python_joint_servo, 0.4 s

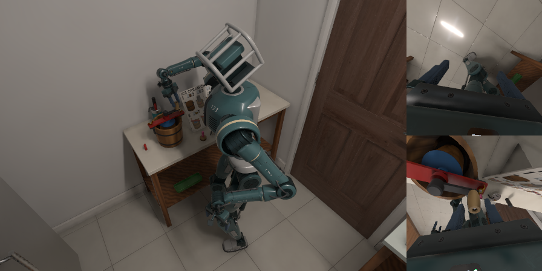R joints 75 88 -78 112 -75 97 -123, 307 -398 1033, -26 19 -95, -55 -84 -1, 46. L joints -44 19 6 126 20 -80 50, 159 302 753, 3 -2 -100, 69 -72 4, 110. Torso joints 471. Base. Camera 244 928 1939, -5 -73 -68, -99 12 -6
right.servo_j([1.314, 1.541, -1.361, 1.952, -1.314, 1.698, -2.141])
right.gripper.move(0.046)
left.servo_j([-0.773, 0.337, 0.108, 2.196, 0.341, -1.391, 0.871])
left.gripper.move(0.110)
torso.move(0.471)
base.move(0.000, 0.000, 0.000)

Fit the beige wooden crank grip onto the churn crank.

right.servo_j([1.407, 1.626, -1.230, 2.136, -1.158, 1.845, -1.980])
